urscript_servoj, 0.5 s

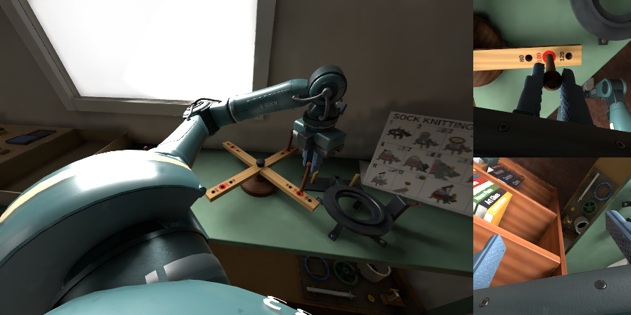R joints -24 139 53 89 -45 104 -142, 398 -257 405, 0 0 -100, 0 100 0, 110. L joints 86 50 -66 110 -92 104 43, 453 212 206, 16 -5 -99, -26 -97 0, 19. Torso joints 335. Base. Head 52 36. Camera 83 69 478, 49 64 -59, 79 -61 0
servoj([-0.4249, 2.4238, 0.9250, 1.5543, -0.7908, 1.8152, -2.4870]) # right
rq_move(0) # right
servoj([1.5023, 0.8746, -1.1490, 1.9200, -1.6045, 1.8088, 0.7580]) # left
rq_move(212) # left
set_torso([0.335])
set_base([0.000, 0.000, 0.0000])
set_head([0.9116, 0.6298])

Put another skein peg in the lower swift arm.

servoj([1.4772, 0.8733, -1.1725, 1.9478, -1.6437, 1.7948, 0.7754]) # left
rq_move(255) # left
